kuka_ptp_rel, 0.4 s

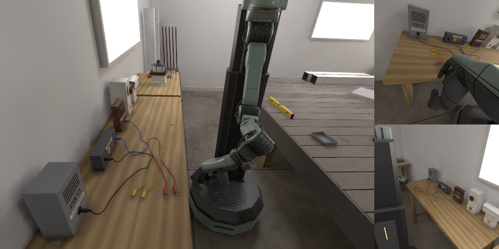R joints 0 25 82 -41 -98 104, 682 -139 67, 32 -9 -94, -27 -96 0, 23, tips 22 27 130, 22 86 130, 8 53 90, -14 48 80. Torso joints 651. Base. Camera 1186 -132 627, -86 -16 -49, -20 98 4

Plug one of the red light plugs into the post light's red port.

PTP_REL {A1 13.39, A2 -8.20, A3 12.32, A4 12.10, A5 15.34, A6 -28.08}
GRIP(41.4)
SET_thumb({thumb_x -3.0, thumb_y -8.7, thumb_z 12.6})
SET_index({index_x -1.1, index_y 8.1, index_z 13.3})
